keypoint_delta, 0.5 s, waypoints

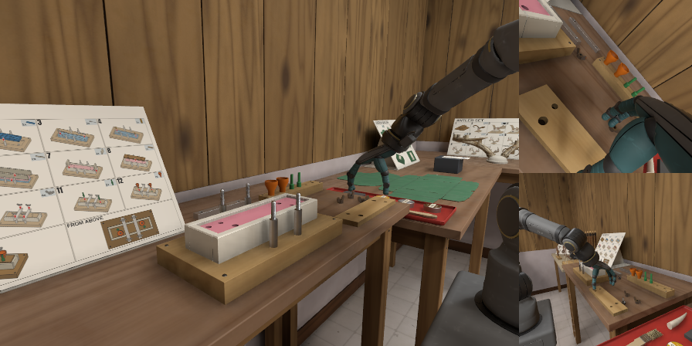R 268 176 725, 0 100 -1, -79 1 61, 71, tips 12 -2 104, 20 81 106, 5 81 106. Base. Camera 238, 0 18 98, 100 1 0

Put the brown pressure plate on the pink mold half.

R504549502497501495500499513t500500501i500500500m500500500 B500500500
